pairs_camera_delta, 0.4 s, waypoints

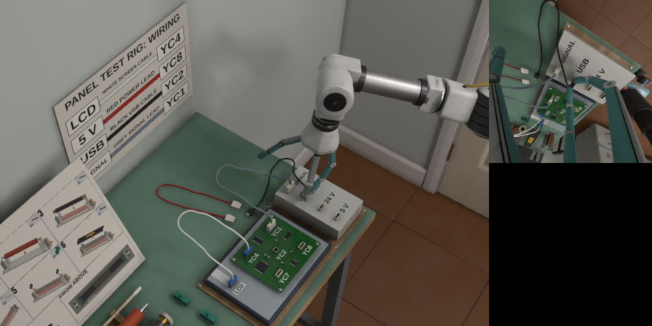R 140 61 1695, -16 72 68, 79 50 -35, 91, tips 0 -132 182, 11 7 200, -11 4 200. Base. Camera 1437, 0 -63 -78

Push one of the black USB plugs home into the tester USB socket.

position x=+0 y=+1 z=+1 rotation rx=+0.2 ry=-2.8 rz=-1.9 grip=-15 thumb thumb_x=+0 thumb_y=+1 thumb_z=+0 index index_x=-15 index_y=-3 index_z=-5 middle middle_x=+14 middle_y=-1 middle_z=-4
